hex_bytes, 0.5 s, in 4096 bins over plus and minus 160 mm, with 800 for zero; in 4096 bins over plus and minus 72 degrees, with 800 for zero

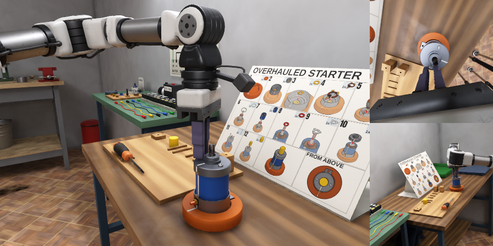R 28 175 463, 0 100 0, -40 0 -92, 13. Camera 298, 0 25 97, 100 2 0

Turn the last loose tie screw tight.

81A7C780080E7FED43FFF
